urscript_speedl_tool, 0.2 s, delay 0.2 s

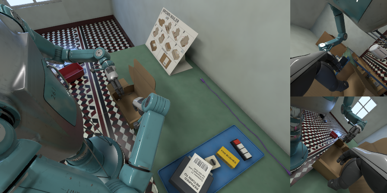R -31 571 330, 4 100 1, -53 2 85, 61, tips 15 9 124, 21 85 125, 4 86 125. L -147 551 452, 35 82 -45, -37 56 74, 50, tips 15 -14 124, 21 -79 125, 4 -79 125. Base. Camera 1467, -2 79 61, 100 2 0

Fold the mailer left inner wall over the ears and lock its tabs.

speedl(in_tool([-0.009, 0.108, 0.028, -0.03, -0.03, 0.00]), a=5) # right
rq_move(91) # right
set_thumb([0.000, 0.000, 0.000]) # right
set_index([0.000, 0.000, 0.000]) # right
set_middle([0.000, 0.000, 0.000]) # right
speedl(in_tool([0.036, 0.209, -0.085, -0.20, -0.30, 0.15]), a=5) # left
rq_move(124) # left
set_thumb([0.000, 0.000, 0.000]) # left
set_index([0.000, 0.000, 0.000]) # left
set_middle([0.000, 0.000, 0.000]) # left
set_base([0.000, 0.000, 0.00])
